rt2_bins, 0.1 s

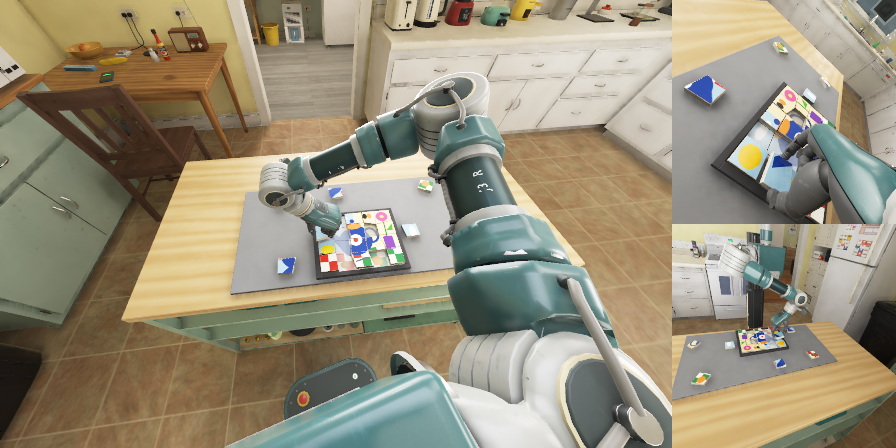R 468 -113 56, 1 8 -100, -17 -98 -9, 27, tips 15 18 124, 15 75 125, 6 45 63, -10 42 56, -22 42 51. Base. Camera 123 -27 578, 55 -19 -81, -33 -94 0

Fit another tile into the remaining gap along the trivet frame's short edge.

0 128 128 128 128 128 128 224 128 128 128 128 128 128 128 128 128 128 128 128 128 128 128 128 128 128
